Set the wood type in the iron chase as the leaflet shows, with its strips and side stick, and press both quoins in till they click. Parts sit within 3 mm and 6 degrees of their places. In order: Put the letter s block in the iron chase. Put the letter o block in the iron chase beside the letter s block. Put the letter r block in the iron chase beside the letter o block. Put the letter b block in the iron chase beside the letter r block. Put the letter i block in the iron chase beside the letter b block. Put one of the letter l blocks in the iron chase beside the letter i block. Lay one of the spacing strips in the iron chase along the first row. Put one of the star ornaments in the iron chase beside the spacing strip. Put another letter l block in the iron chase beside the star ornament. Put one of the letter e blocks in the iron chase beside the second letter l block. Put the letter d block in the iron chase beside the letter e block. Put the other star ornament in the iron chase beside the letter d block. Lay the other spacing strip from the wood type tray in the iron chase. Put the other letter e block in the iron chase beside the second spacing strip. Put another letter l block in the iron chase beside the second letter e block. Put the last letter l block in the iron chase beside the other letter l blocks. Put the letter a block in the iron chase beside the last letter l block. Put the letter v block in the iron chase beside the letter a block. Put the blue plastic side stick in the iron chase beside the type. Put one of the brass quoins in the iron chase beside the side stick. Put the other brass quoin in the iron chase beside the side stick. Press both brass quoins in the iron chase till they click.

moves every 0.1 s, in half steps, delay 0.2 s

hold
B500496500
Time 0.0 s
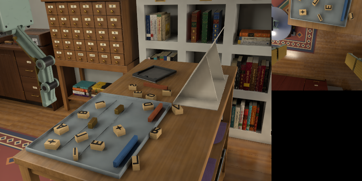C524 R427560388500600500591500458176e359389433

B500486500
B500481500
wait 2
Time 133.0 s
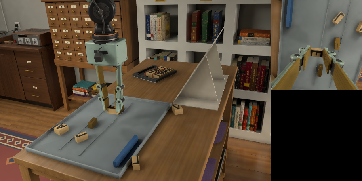C524 R471607472499600498409500541041e414419474

R542498628504508498500
R542500628504508498500
R542500630504508498500
R542502630504508496500
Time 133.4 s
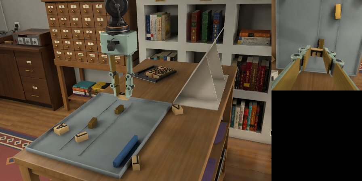C524 R480606499499600498411500546041e417423492

R542504630504508496500
R540502630504508498500
R542504630504508498500
R542504630504508496500
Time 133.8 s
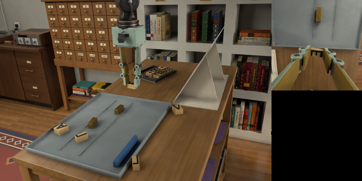C524 R488606527499600498414500552041e418429509

R542504628504508496500
R542506628504508496500
R544508629504508496500
R542508630504508496500
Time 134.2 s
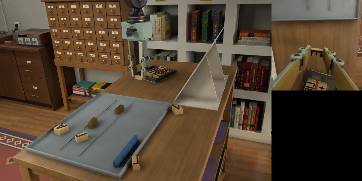C524 R497606554499600498418500557041e420438525

R542506630504508496500
R542508628504508496500
R542510628504508496500
R544512629504508496500
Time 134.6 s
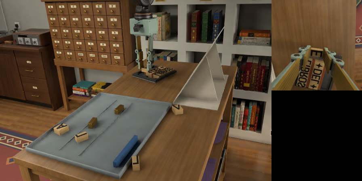C524 R505607582499600498422500562041e422452541

R543512626504508496500
R538512608504508496500
R530512587506506497500
R523514558
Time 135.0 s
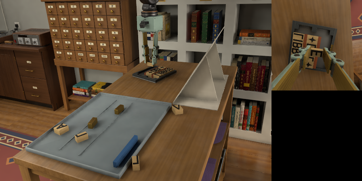C524 R513609605498600498425500566041e425472555

R515514536504502496500
R508512517
R506510505
R502506498
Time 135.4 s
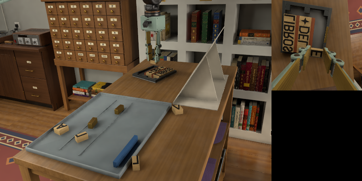C524 R518611622499600499428500569041e426487562

hold
hold
hold
R500510500
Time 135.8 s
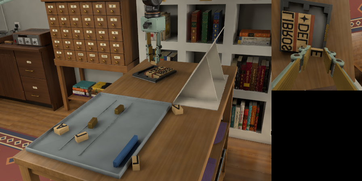C524 R519613623500600500428500569041e426487562

R500518500
R502520500
R502512500
R502506500
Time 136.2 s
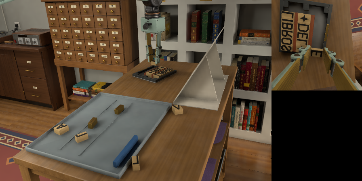C524 R519614623500600500428500569041e426489563

R502508498
R500508498
R500510500
R500510500
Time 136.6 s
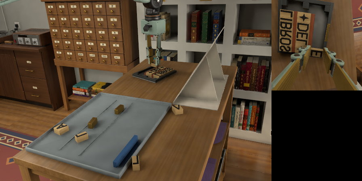C524 R519617623500600500428500569041e427490563

R500510502
R502508502
R504504504
R504504502
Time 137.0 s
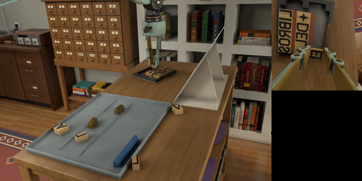C524 R519619623500600500428500569041e427492563

R502504502
hold
hold
R500500502500498500514
